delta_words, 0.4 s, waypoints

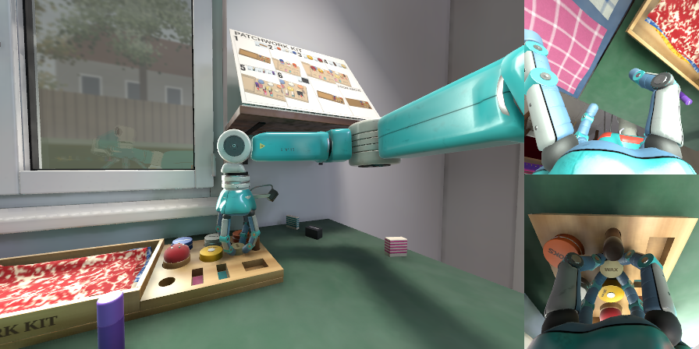R -55 170 376, 1 100 1, -40 1 -92, 25, tips 0 -20 122, 20 0 122, 0 18 122, -19 0 123. L -415 18 55, -1 100 0, -14 0 99, 67, tips 0 40 124, 96 0 109, 0 -40 123, -96 0 109. Base. Head -36 2. Camera 987, 0 4 100, 100 0 0

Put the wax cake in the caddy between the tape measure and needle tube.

R right 0 open 12t500493500i506500500m500507501r493500501 L right 0 close 1t500500500i500500500m500500500r500500500
